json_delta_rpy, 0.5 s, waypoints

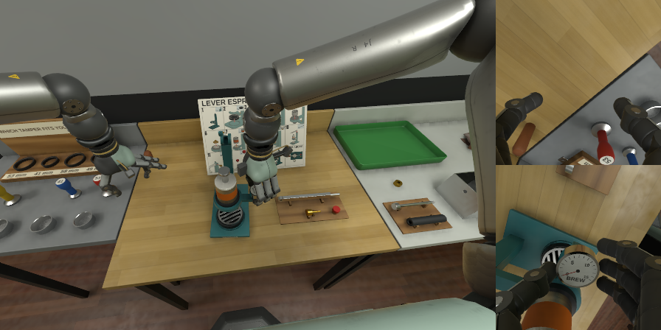R 454 -76 175, -2 0 -100, -91 -41 1, 42, tips 0 -31 145, 23 28 147, 0 29 146, -23 26 146. L 547 304 147, 3 1 -100, -64 77 -1, 74, tips 0 47 145, 23 -102 129, 0 -45 146, -23 -101 131. Base. Camera 134 -8 642, 66 -9 -74, -13 -99 0

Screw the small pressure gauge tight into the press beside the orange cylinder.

{"right": {"position": {"x": -0.1, "y": -1.2, "z": -0.4}, "rotation": {"roll": -0.9, "pitch": -0.3, "yaw": -62.8}, "grip": 0.19, "thumb": {"thumb_x": 0.0, "thumb_y": 13.3, "thumb_z": -2.9}, "index": {"index_x": 0.0, "index_y": -8.3, "index_z": -1.3}, "middle": {"middle_x": 0.0, "middle_y": -9.4, "middle_z": -1.8}, "ring": {"ring_x": 0.0, "ring_y": -8.4, "ring_z": -1.2}}, "left": {"position": {"x": 0.1, "y": -0.2, "z": 0.2}, "thumb": {"thumb_x": 0.0, "thumb_y": -0.2, "thumb_z": -0.3}, "index": {"index_x": 0.0, "index_y": -0.5, "index_z": -0.5}, "middle": {"middle_x": 0.0, "middle_y": -0.8, "middle_z": -0.1}, "ring": {"ring_x": 0.0, "ring_y": -2.3, "ring_z": -2.2}}, "base": {"forward": 0.0, "left": 0.1, "turn_left": 0.0}}
